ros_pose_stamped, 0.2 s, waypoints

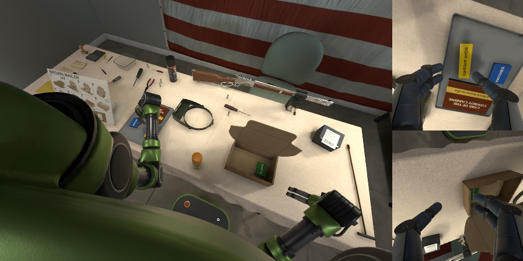R 346 -342 914, 29 25 -92, 0 96 27, 60, tips 0 -39 145, 12 38 147, -12 38 146. L 432 491 844, -3 0 -100, -17 99 0, 53, tips 0 35 146, 12 -35 146, -12 -35 146. Base. Head 24 60. Camera 93 28 1627, 46 20 -87, 41 -91 0
right_pose: {position: {x: 0.3459, y: -0.3422, z: 0.9141}, orientation: {x: 0.018, y: 0.980, z: 0.133, w: 0.147}}
right_gripper: {position: 0.0598}
right_thumb: {thumb_x: 0.0000, thumb_y: -0.0387, thumb_z: 0.1453}
right_index: {index_x: 0.0115, index_y: 0.0382, index_z: 0.1466}
right_middle: {middle_x: -0.0115, middle_y: 0.0381, middle_z: 0.1464}
left_pose: {position: {x: 0.4316, y: 0.4912, z: 0.8439}, orientation: {x: 0.084, y: -0.996, z: -0.001, w: 0.014}}
left_gripper: {position: 0.0530}
left_thumb: {thumb_x: 0.0000, thumb_y: 0.0355, thumb_z: 0.1456}
left_index: {index_x: 0.0115, index_y: -0.0346, index_z: 0.1463}
left_middle: {middle_x: -0.0115, middle_y: -0.0347, middle_z: 0.1464}
base: {forward: 0.0000, left: 0.0000, turn_left: 0.000}
head: {pan: 0.420, tilt: 1.048}

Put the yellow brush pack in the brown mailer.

right_pose: {position: {x: 0.3459, y: -0.3422, z: 0.9141}, orientation: {x: 0.018, y: 0.980, z: 0.132, w: 0.147}}
right_gripper: {position: 0.0599}
right_thumb: {thumb_x: 0.0000, thumb_y: -0.0390, thumb_z: 0.1451}
right_index: {index_x: 0.0115, index_y: 0.0385, index_z: 0.1465}
right_middle: {middle_x: -0.0115, middle_y: 0.0377, middle_z: 0.1464}
left_pose: {position: {x: 0.4291, y: 0.5120, z: 0.8381}, orientation: {x: 0.106, y: -0.994, z: -0.001, w: 0.001}}
left_gripper: {position: 0.0535}
left_thumb: {thumb_x: 0.0000, thumb_y: 0.0359, thumb_z: 0.1451}
left_index: {index_x: 0.0115, index_y: -0.0354, index_z: 0.1465}
left_middle: {middle_x: -0.0115, middle_y: -0.0348, middle_z: 0.1464}
base: {forward: 0.0000, left: 0.0001, turn_left: 0.000}
head: {pan: 0.417, tilt: 1.048}
